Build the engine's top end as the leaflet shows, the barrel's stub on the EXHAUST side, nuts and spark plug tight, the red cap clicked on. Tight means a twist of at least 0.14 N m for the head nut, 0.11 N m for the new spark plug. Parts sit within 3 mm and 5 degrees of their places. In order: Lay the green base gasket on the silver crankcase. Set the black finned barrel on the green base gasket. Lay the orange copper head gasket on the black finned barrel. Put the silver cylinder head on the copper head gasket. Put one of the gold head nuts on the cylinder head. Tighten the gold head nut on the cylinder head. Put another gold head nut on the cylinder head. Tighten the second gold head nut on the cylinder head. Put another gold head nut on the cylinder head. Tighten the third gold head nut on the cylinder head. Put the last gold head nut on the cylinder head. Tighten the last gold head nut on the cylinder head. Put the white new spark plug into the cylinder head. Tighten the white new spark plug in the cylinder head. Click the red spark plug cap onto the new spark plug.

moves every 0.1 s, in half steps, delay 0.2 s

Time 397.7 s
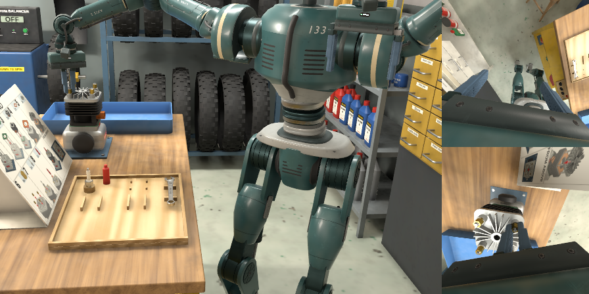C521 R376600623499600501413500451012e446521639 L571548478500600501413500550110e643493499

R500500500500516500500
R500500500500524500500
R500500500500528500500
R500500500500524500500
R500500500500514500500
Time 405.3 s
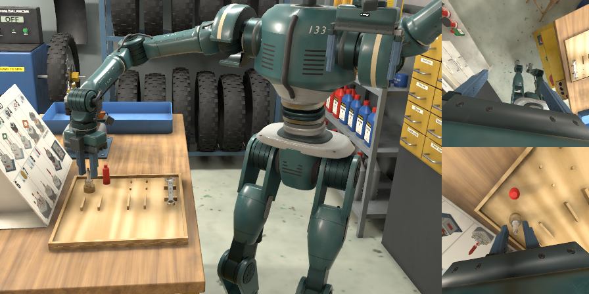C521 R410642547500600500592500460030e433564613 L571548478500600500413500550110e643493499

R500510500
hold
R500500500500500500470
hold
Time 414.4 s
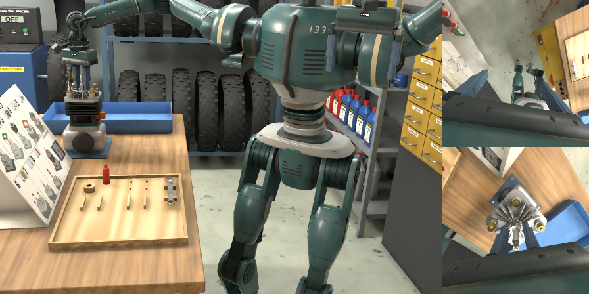C521 R385599633500600501405500532030e454526652 L571548478500600500413500550110e643493499

R500500500500384500500
R500500500500384500500e501514506
R500498503500382500500
R499498502500384500500
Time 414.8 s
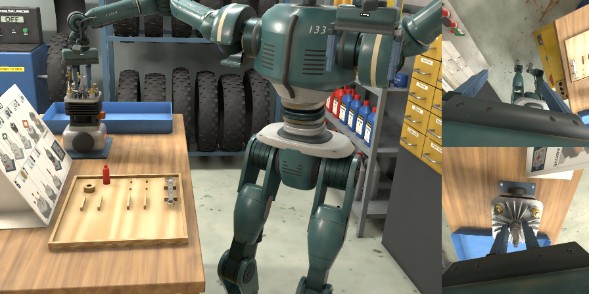C521 R385599633500600501414500449030e455527653 L571548478500600500413500550110e643493499

R500500503500384500500
R500500500500382500500
R500500500498382499500e501514506
R500500500498384499500
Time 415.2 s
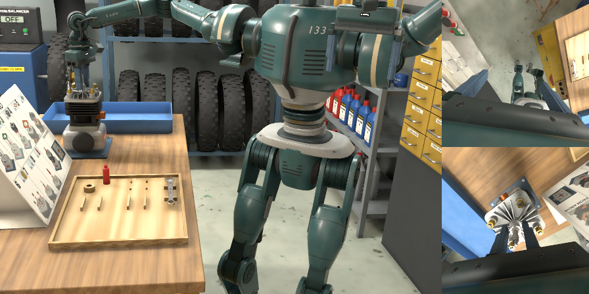C521 R385599633500600501484501401030e455530654 L571548478500600500413500550110e643493499

R499500502500384500500
R498500499500382500500
R500500497500382500500e500512503
R500500500500384500500
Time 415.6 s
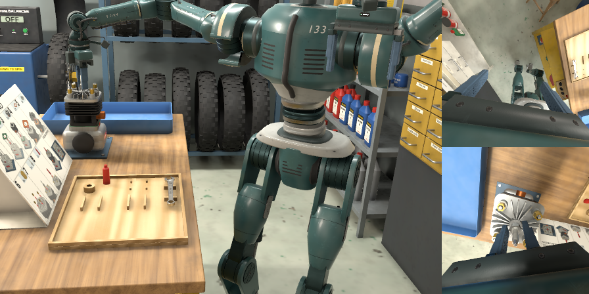C521 R385599633500600501566501425030e455532655 L571548478500600500413500550110e643493499

R500500500498384499500
R499498502498384499500
R498500499498382499500
R500500500500384500500e500508503
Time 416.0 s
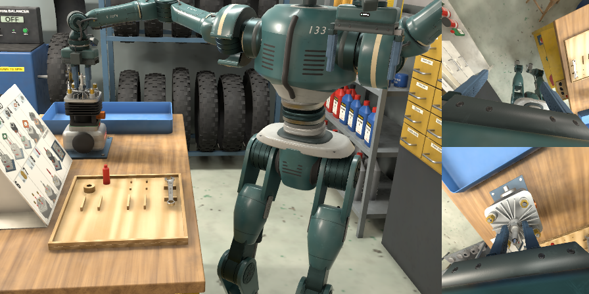C521 R385599633500600501600500502030e455533655 L571548478500600500413500550110e643493499

R500500500500384500500
R500500500500382500500
R500500500500382500500
R500500500498390499470e500512503
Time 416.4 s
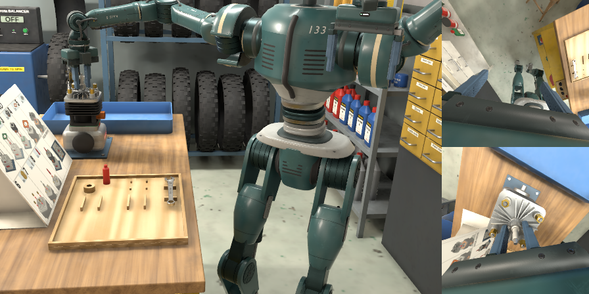C521 R385599633500600501562499578030e455535655 L571548478500600500413500550110e643493499

R500498500498430499500
R500500500500474500500
R500500497500494500500
hold
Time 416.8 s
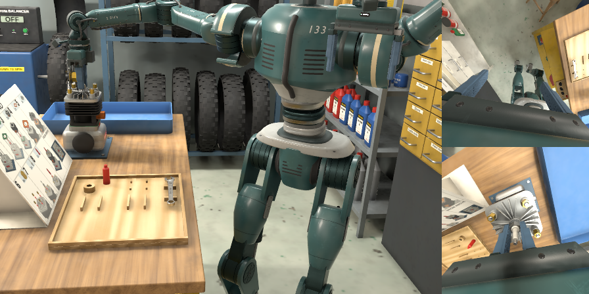C521 R385599633500600501503499600020e455536656 L571548478500600500413500550110e643493499

hold
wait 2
R500500500500546500500
R501500498502594501500
R501500498502612501500
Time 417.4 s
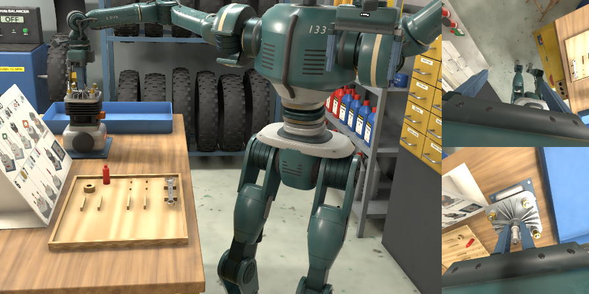C521 R385599633500600501506499600020e455536656 L571548478500600500413500550110e643493499

R501500498500612500500e498498499
R500500500500612500500
R500500500500612500500
R500500500500612500500
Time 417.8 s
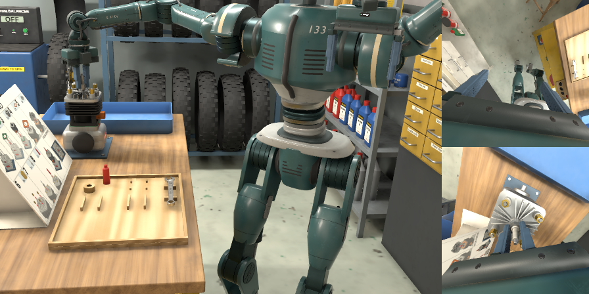C521 R385599633500600501570499571020e455535656 L571548478500600500413500550110e643493499

R501502498500612500500e498498499
R501502498500612500500
R501502498501612498500
R501502498501614498500
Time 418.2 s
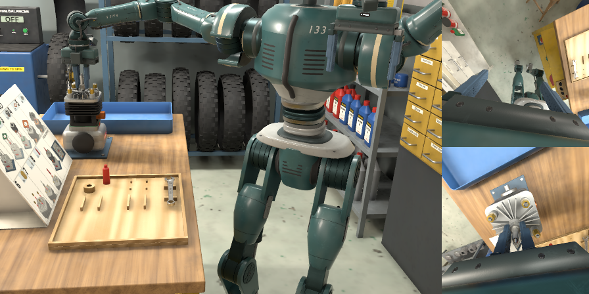C521 R385599633500600501599500485020e455533655 L571548478500600500413500550110e643493499

R501502498502614501500e500498500
R501502498502612501500
R501502498501612498500
R501502498501612498500
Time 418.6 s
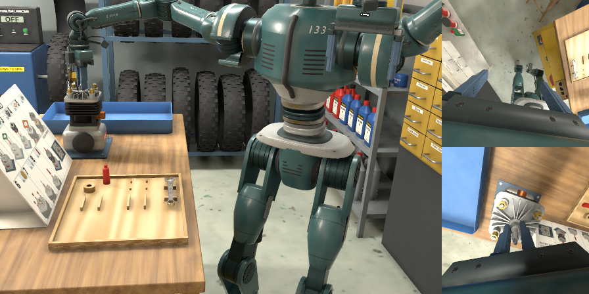C521 R385599633500600501554501416020e455532655 L571548478500600500413500550110e643493499

R501502498500608500500
R503502500500582500500
R501502498501554498500e500502500
R501502498501538498500
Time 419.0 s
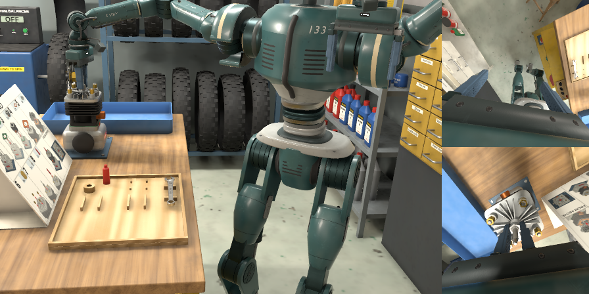C521 R385599633500600501477501403020e455530654 L571548478500600500413500550110e643493499

R501502498500536500500
R501502498500536500500
R501502498501542498500
R501502498501568498500
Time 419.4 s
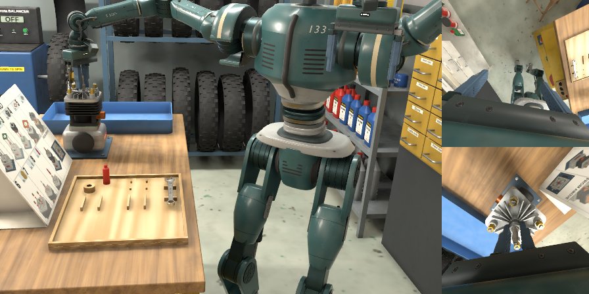C521 R385599633500600501448501414020e455530654 L571548478500600500413500550110e643493499

R501502498500596500500
R503502500500610500500e500492497
R503502500501612498500
R501502498501612498500
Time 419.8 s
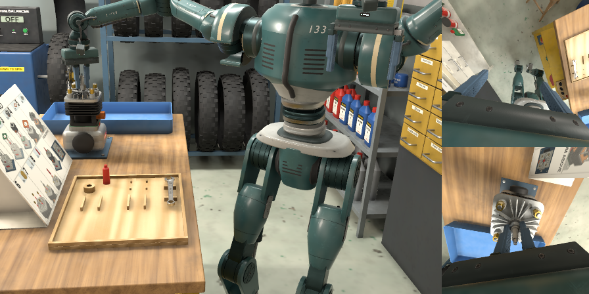C521 R385599633500600501410500456020e455528653 L571548478500600500413500550110e643493499

R501502498501612498500e496496495
R501502498501612498500
R503502500501602498510
R501502498500544500500
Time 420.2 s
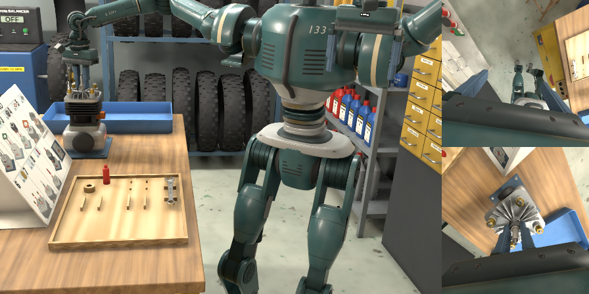C521 R385599633500600501407499538020e455526652 L571548478500600500413500550110e643493499

R500500500500476500500
R499500502500424500500
R499500502500396500500
R500500500500384500500e501516508
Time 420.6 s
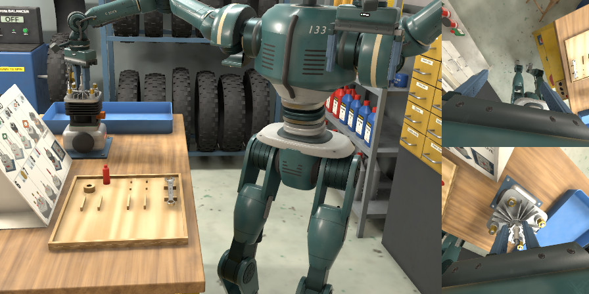C521 R385599633500600501414499551030e455525652 L571548478500600500413500550110e643493499

R500500500500384500500
R500500500500384500500
R499500502500382500500
R500500500500382500500e501514506
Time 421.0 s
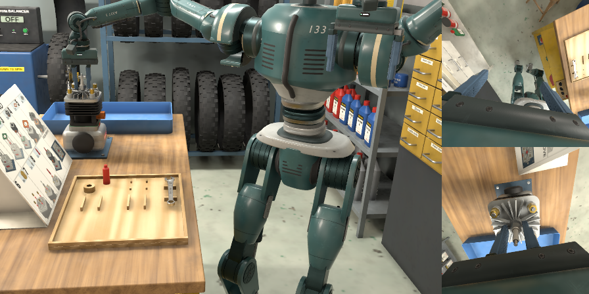C521 R385599633500600501405500469030e455528653 L571548478500600500413500550110e643493499

R500500500500384500500
R500500500498384499500
R500500500498384499500
R500500500500382500500
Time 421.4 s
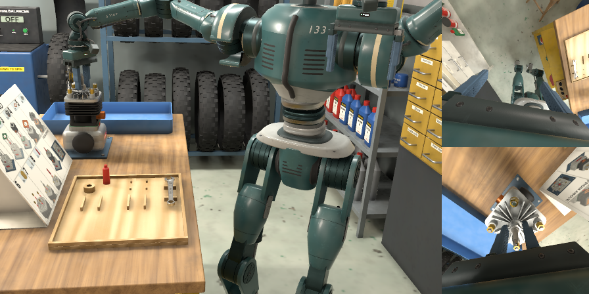C521 R385599633500600501463501407030e455530654 L571548478500600501413500550110e643493499

R500500500500382500500e502510504
R500500500500384500500
R500500500500384500500
R500500500498382499500
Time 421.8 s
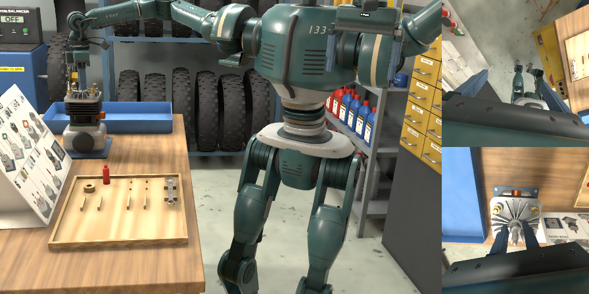C521 R385599633500600501548501412030e455531654 L571548478500600501413500550110e643493499

R500500500498384499500e500510503
R498500499500384500500
R500500500500384500500
R500498500498382499500e500510503
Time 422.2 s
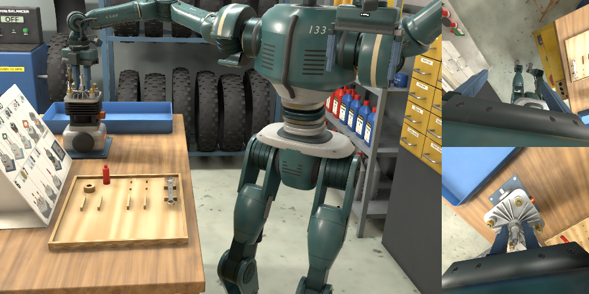C521 R385599633500600501598500480030e455533655 L571548478500600500413500550110e643493499

R500498500498382499500
R500500500500384500500
R500502500500384500500
R500500500500384500500e500510503
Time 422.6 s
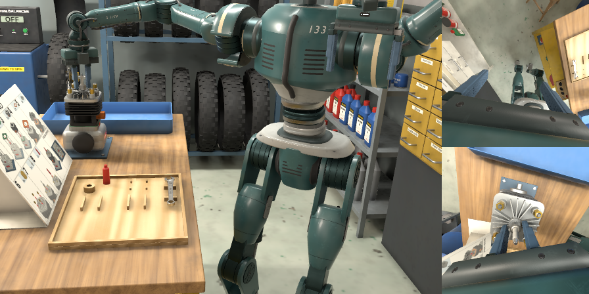C521 R385599633500600501578499563030e455535655 L571548478500600500413500550110e643493499

R500500500498390499470
R500500500500428500500
R500500500500472500500
hold
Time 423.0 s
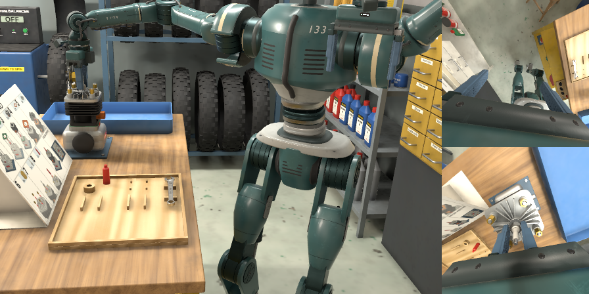C521 R385599633500600501508499600021e455536656 L571548478500600500413500550110e643493499

hold
R501500498500548500500
R501500498500594500500
R501500498500612500500e500498500
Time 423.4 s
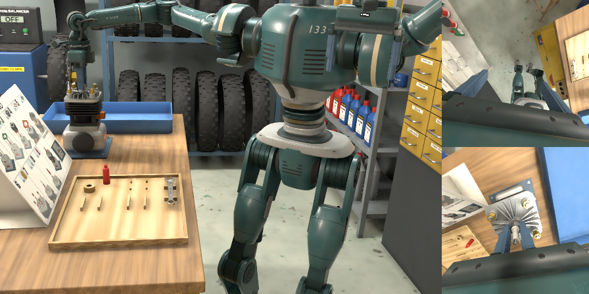C521 R385599633500600501506499600020e455536656 L571548478500600500413500550110e643493499

R500500500500612500500
R500500500500614500500
R500500500502612501500
R501500498502612501500e500498500
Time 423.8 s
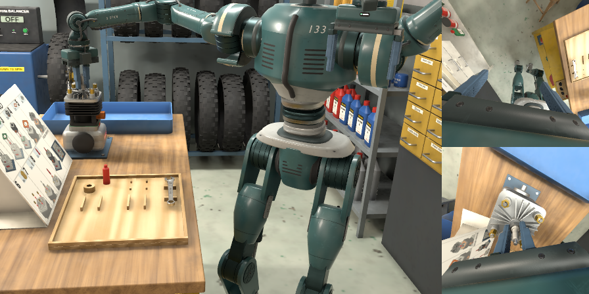C521 R385599633500600501577499563020e455535656 L571548478500600500413500550110e643493499

R501500498500614500500
R501500498500614500500
R500500500501612498500
R501500498501612498500
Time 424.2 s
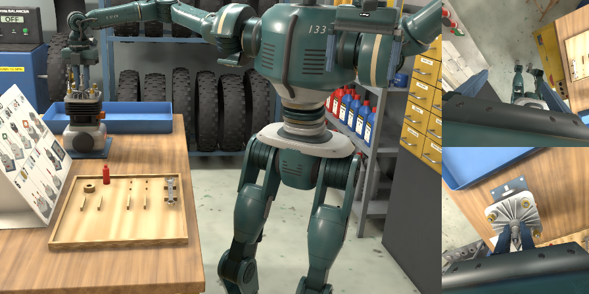C521 R385599633500600501599500484020e455534655 L571548478500600500413500550110e643493499

R501500498502612501500e500498500
R501500498500612500500
R501500498500612500500
R501502498501612498500
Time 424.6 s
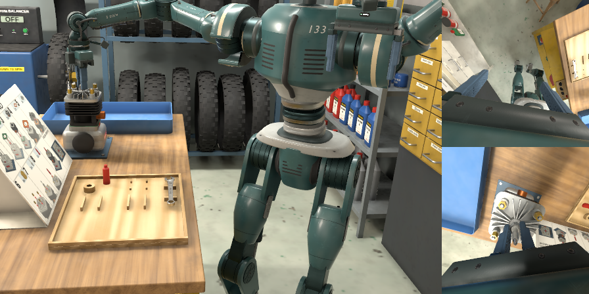C521 R385599633500600501554501416020e455532655 L571548478500600500413500550110e643493499

R501502498501614498500
R501502498500614500500e501494498
R503502500501612498500
R503502500501612498500
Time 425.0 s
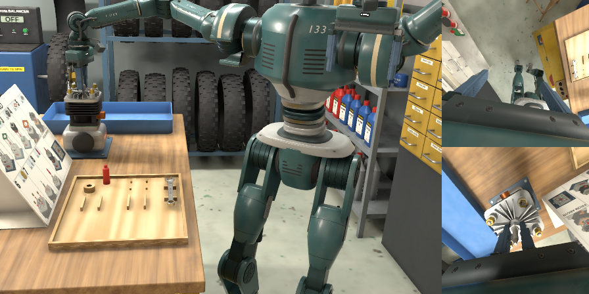C521 R385599633500600501473501404020e455530654 L571548478500600500413500550110e643493499

R501502498501612498500e500496497
R501502498501612498500
R501502498501612498500
R503502500501614498500
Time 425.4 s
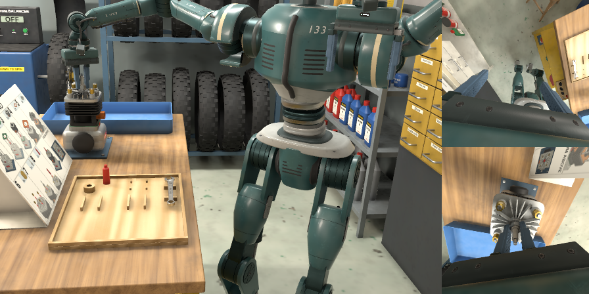C521 R385599633500600501410500456020e455529653 L571548478500600500413500550110e643493499

R503502500501612498500e498494496
R503502500501612498500
R501502498501602498510
R501502498501544498500
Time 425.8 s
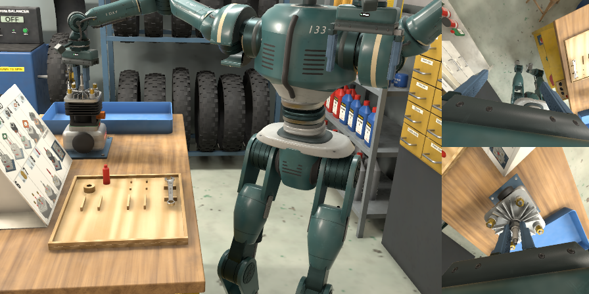C521 R385599633499600501407499538020e455526653 L571548478500600500413500550110e643493499

R500500500500476500500
R500500503500424500500
R500500503500396500500e500516507
R500500500500386500500
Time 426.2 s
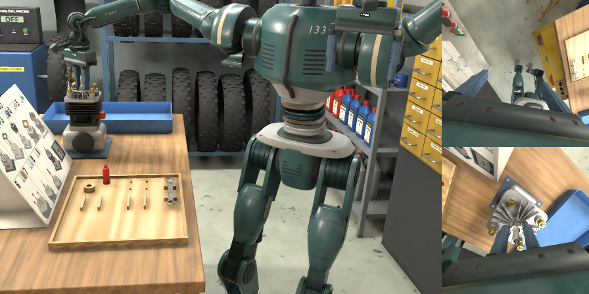C521 R385599633500600501414499551030e454525652 L571548478500600500413500550110e643493499

R498500499500384500500
R500500500500382500500
R500500500500382500500
R500500500500382500500e501514506
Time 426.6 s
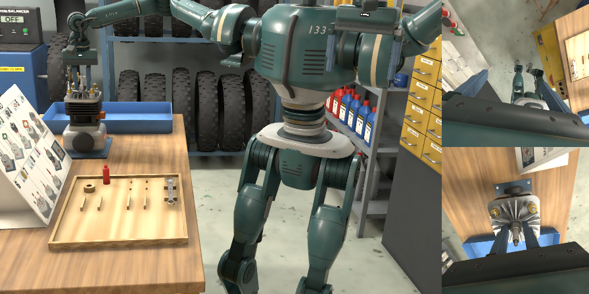C521 R385599633500600501405500469030e455528653 L571548478500600500413500550110e643493499

R500500500500384500500
R500498500498384499500
R500500500498384499500
R498500499500384500500
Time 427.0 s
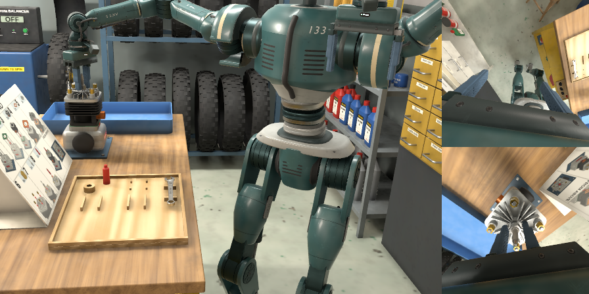C521 R385599633500600501464501407030e455530654 L571548478500600500413500550110e643493499

R500500500500382500500e499514504
R500500500500382500500
R500500500500384500500
R500500500500384500500
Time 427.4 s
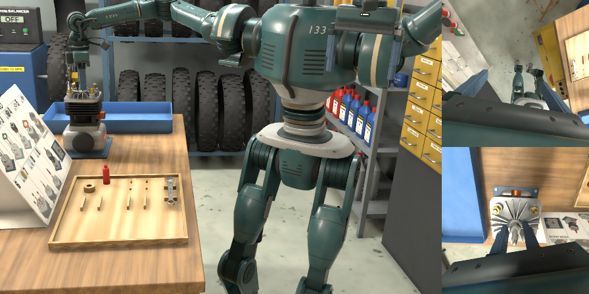C521 R385599633500600501548501412030e455532654 L571548478500600500413500550110e643493499

R500500500498384499500
R500500500498384499500e500510503
R500500500498384499500
R500500500500382500500
